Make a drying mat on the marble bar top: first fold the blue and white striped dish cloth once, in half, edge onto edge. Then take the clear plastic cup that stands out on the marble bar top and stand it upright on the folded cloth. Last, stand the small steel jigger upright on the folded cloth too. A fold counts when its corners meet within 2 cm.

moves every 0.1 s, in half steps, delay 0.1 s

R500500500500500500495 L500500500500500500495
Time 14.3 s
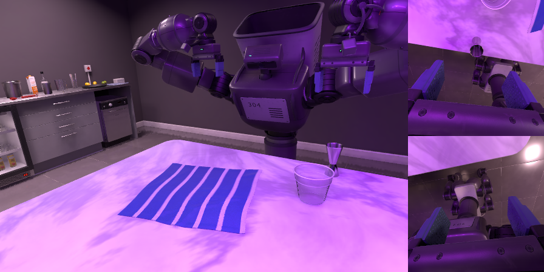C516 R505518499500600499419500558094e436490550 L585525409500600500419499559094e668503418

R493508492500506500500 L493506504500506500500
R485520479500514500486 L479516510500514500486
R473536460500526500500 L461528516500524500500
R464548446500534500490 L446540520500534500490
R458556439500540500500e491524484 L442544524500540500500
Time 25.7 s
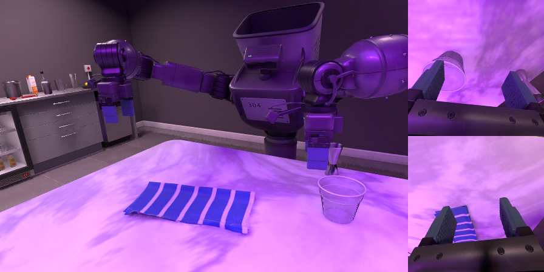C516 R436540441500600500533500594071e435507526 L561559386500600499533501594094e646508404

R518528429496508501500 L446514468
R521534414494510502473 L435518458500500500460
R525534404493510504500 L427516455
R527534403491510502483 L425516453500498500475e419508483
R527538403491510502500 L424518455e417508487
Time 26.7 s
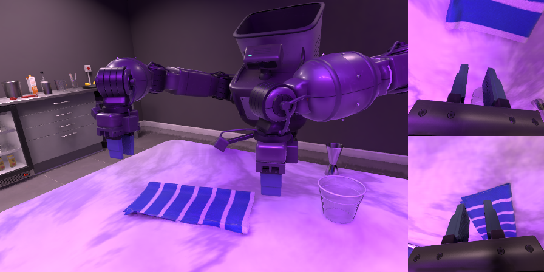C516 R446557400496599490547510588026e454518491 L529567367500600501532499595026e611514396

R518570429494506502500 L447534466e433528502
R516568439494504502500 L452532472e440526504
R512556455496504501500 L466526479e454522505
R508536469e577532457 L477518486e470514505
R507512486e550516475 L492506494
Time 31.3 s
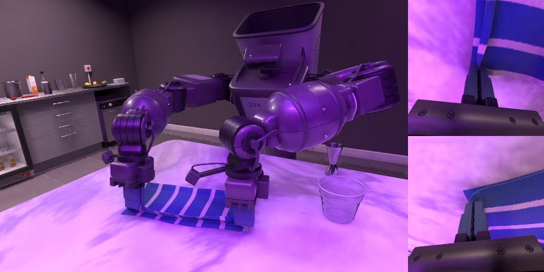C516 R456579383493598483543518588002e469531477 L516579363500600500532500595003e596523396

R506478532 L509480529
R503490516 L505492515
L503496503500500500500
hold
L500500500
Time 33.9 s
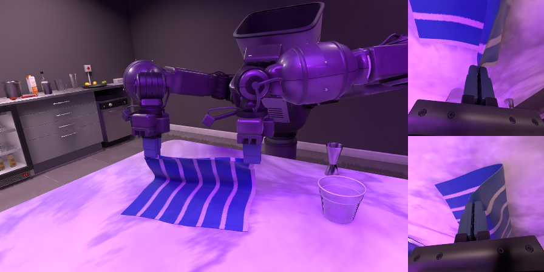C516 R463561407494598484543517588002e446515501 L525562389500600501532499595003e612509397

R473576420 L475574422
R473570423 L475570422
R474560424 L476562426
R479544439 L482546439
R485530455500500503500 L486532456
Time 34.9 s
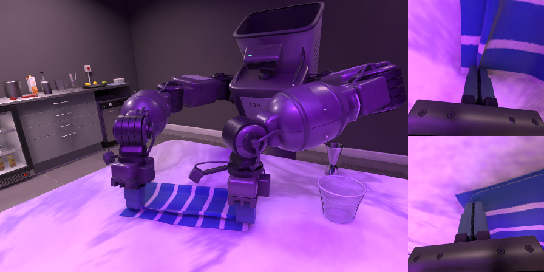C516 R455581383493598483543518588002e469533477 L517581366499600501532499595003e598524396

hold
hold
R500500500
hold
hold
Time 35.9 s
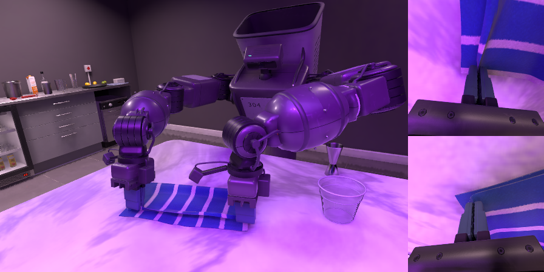C516 R455581383493598483543518588002e469533477 L517582366499600501532499595003e598524396

hold
hold
hold
hold
L500502500
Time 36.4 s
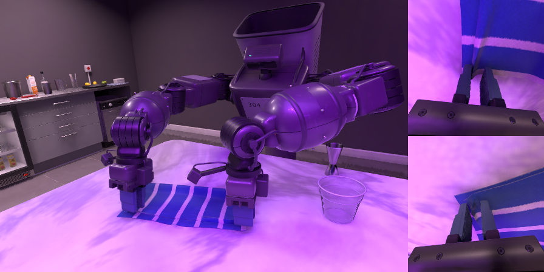C516 R454581383493598483543518588018e470534476 L516582366500600500532500595018e597524396

R499498498500500500506 L500498500500500500507
R499480496 L500478497e498484501
R498454494500500500511 L502450493500500500524e501472504
R497424500 L518426493e520462504
R494408511500500500509 L540416497500500500538e541458502
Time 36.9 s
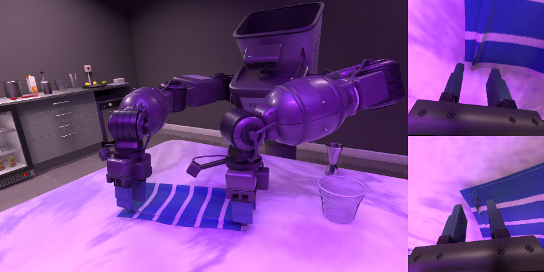C516 R454576382493598483543518588035e472532475 L517576365500600500532500595046e597521396

R488404529 L567420501
R481410548502500499508 L585432506500500500529
R477420568503500497500 L599448507
R477430578506500498505 L606460509500500500503
R474446589507500496500 L611480510e607482513
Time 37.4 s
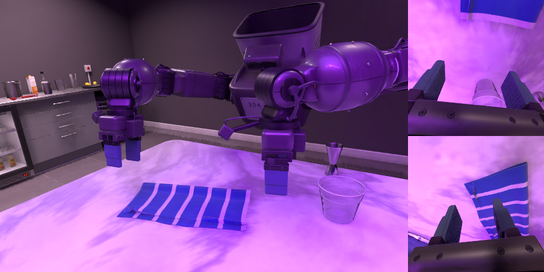C516 R450554393494599484543517589057e461519484 L536559366500600500532500595094e614512397

R472458596509500495504 L613496511
R467468603509502495500e434468589 L610504511
R468474604510500496504 L601504510
R470476606512500495500 L577504507
R470478603512500495504 L552504505
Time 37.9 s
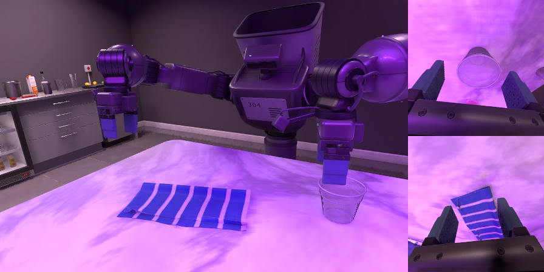C516 R443544417496600492544509590065e444510505 L563558368500600500532501595094e641510401

R469478598509500495500 L524502503
R474482589509500495500
R481484569507500496500 L502498499
R485490547506500498500
R493496522504500499500
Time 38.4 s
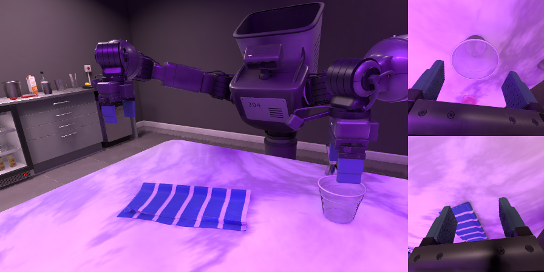C516 R437539439500600498544502590069e435508524 L567558369500600500532500595094e647510403

hold
R500500500
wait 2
R500500500
L500504500
L500522500
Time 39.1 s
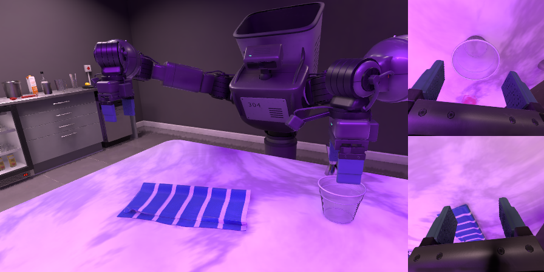C516 R436539440500600500544500590069e434507526 L567558369500600500532500595094e647510403

L500544500
L500558500
L500560500
L500552500
L498542501e495506497
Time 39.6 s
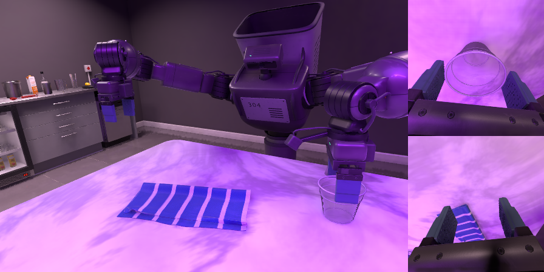C516 R436539440500600500544500590069e434507526 L567570368500600500532500595094e647513402

L500526500
hold
hold
L500500500500500500497
L500500500500500500496
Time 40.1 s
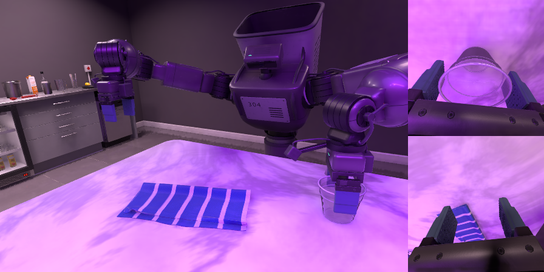C516 R436539440500600500544500590069e435507526 L567574368500600500532500595094e646514402

hold
L500498500
L500500500500500500497
hold
L500500500500500500497
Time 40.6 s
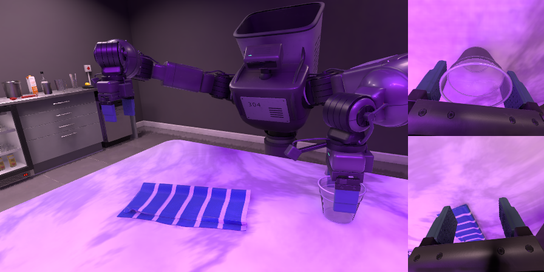C516 R436539440500600500544500590069e435507526 L567574369500600500532500595087e646514402

hold
hold
L500500500500500500497
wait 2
L493478501
L480456504
L451444511
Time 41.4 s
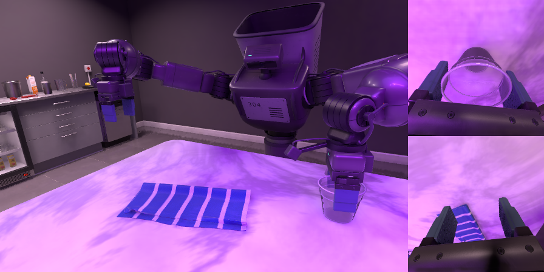C516 R436539440500600500544500590069e435507526 L567573369500600500532500595083e646514402

L422454517
L396472521e416488480
L388490523e404492480
L386496524e399494484
L388496526
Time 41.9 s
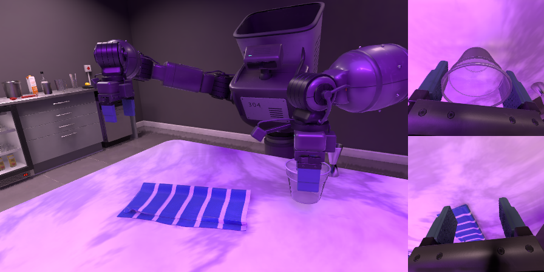C516 R436539440500600500544500590069e434507526 L548564373500600500532500595083e630511398

L388496526
L386500524
L385500523e392504506
L386498524e390502513
L385496526e388504520
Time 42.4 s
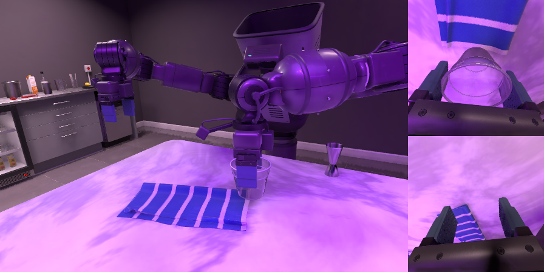C516 R436539440500600500544500590069e434507526 L519563379501600500532499595083e604512397

L388498526e388510526
L386498524e387512534
L388500523e386514543
L392510525
L402526521
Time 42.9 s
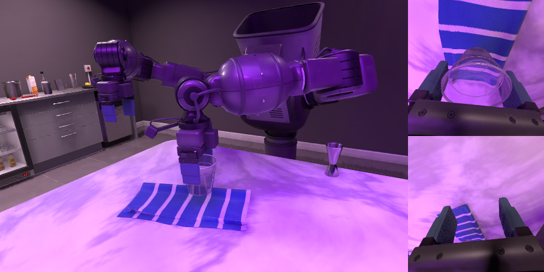C516 R436539440500600500544500590069e434507526 L491562385500600500532499595083e575515405

L432546513
L463554506
L489546499
L497530500
hold
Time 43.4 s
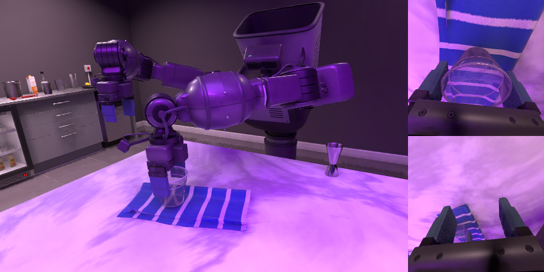C516 R436539440500600500544500590069e434507526 L476572389500600500532500595083e559523413

L500506500
hold
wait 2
L500502500500500500511
hold
hold
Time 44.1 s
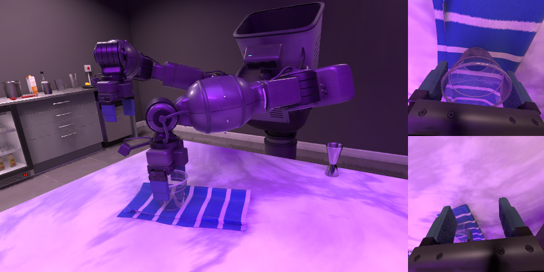C516 R436539441500600500544500590069e434507526 L475573389500600500532500595083e559524413

L502502499
L502486499
L500462500
L507436502e508458501
L524418506e528444492
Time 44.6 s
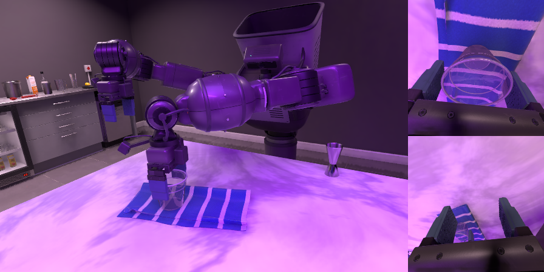C516 R436539440500600500544500590069e434507526 L476571389500600500532500595094e559523413

L552428511499500498497
L582458519
L606488525
L614500525503500500500
L616498527503500500497e622478464
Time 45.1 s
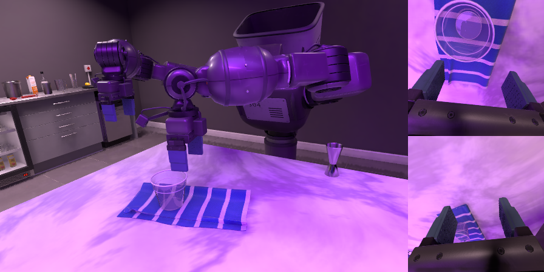C516 R436539441500600500544500590069e434507526 L490557392500600499532501595091e576511405

L616496530e618476475
L617494531502500499497e618478483
L617498528e614486489
L616498527502500499497
L616496527
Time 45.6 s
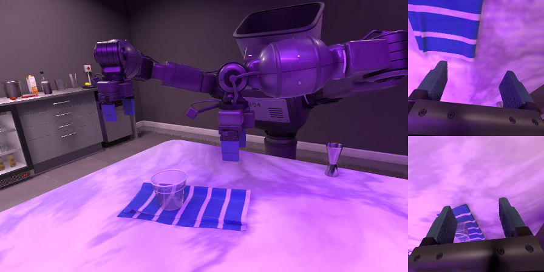C516 R436539440500600500544500590069e434507526 L519557399500600499532501595085e606506399

L617494528502500499497
L616496527502500499500
L616498527502500499497
L616498527e616498530
L617496528502500499497e618498538
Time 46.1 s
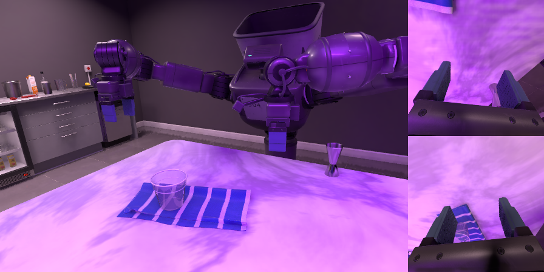C516 R436539440500600500544500590069e434507526 L548556406500600499532501595076e634506401

L617496528
L614496528
L609496525
L593496522500500500497
L573498517
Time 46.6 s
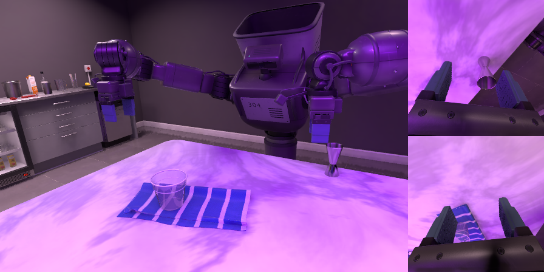C516 R436539440500600500544500590069e434508526 L576555413500600500532500595073e663508412

L545500512
L520500504
hold
hold
hold
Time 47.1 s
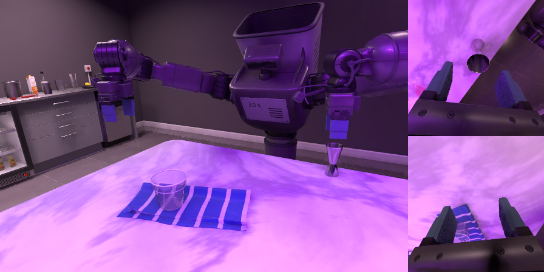C516 R436539440500600500544500590069e434508526 L587555415500600500532500595070e673510420

L500500500
hold
L501512502
L507532505
L508552506500500500496
L507560505
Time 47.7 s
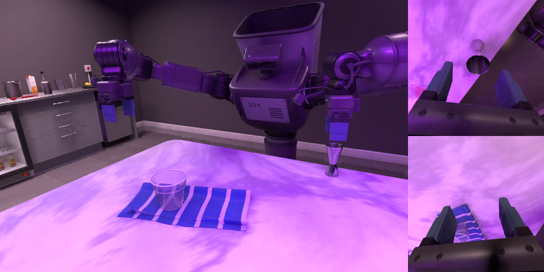C516 R436539441500600500544500590069e434507526 L587557415500600500532500595070e674510420

L503560503500500500496
L501552502
L500536500
L500516500500500500496
hold
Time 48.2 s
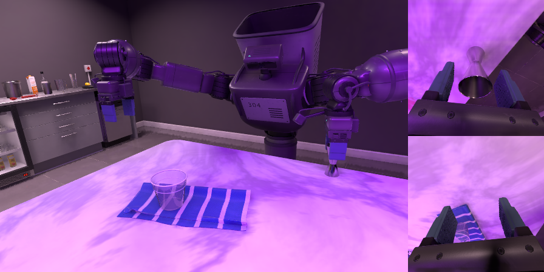C516 R436539440500600500544500590069e434508526 L588570416500600500532500595066e674512419

L500500500500500500496
hold
L500500500500500500496
L500500500
L500500500500500500496
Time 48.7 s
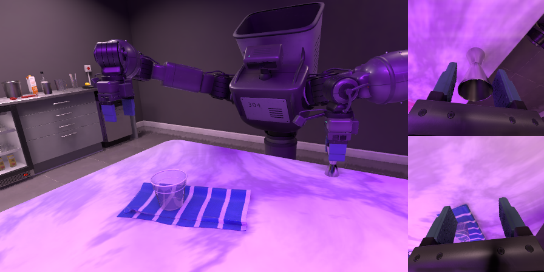C516 R436539440500600500544500590069e434508526 L588571416500600500532500595058e673512419

hold
L500500500500500500496
hold
L500500500500500500496
hold
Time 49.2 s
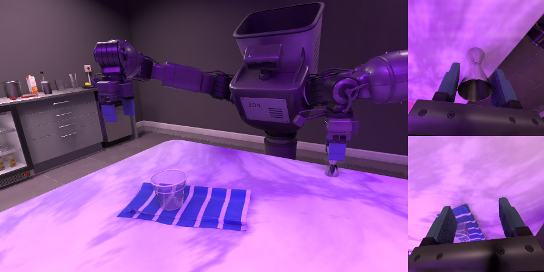C516 R436539441500600500544500590069e434508526 L588571416500600500532500595050e673512419

L500500500500500500496
hold
L500500500500500500496
hold
L500500500500500500496
L500500500500500500505
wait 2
L493478498
L483456493
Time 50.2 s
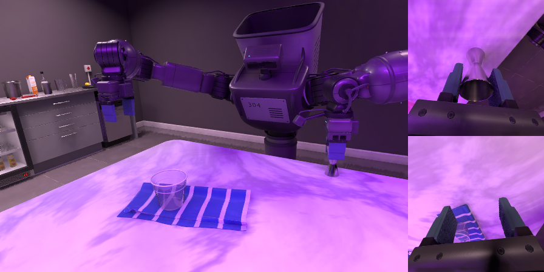C516 R436539440500600500544500590069e434507526 L588571416500600500532500595041e673512419

L455446481
L429456469e431480457
L407472459
L398488456
L397498457
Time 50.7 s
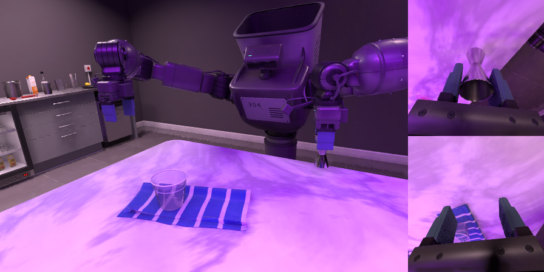C516 R436539440500600500544500590069e435507526 L575561411500600500532500595041e661508411

L395498455
L394498454
L394498454e397498470
L394500454e395496477
L395498455e395500482
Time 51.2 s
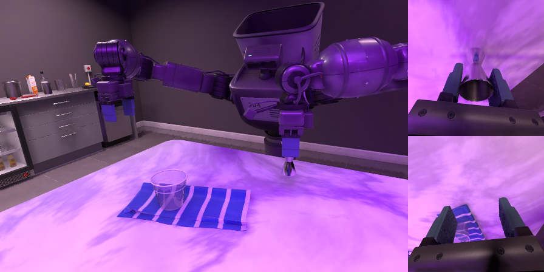C516 R436539441500600500544500590069e434507526 L549560400501600500532499595041e635508400

L395498455e397502488
L397498454
L396498453
L397502454
L401516456
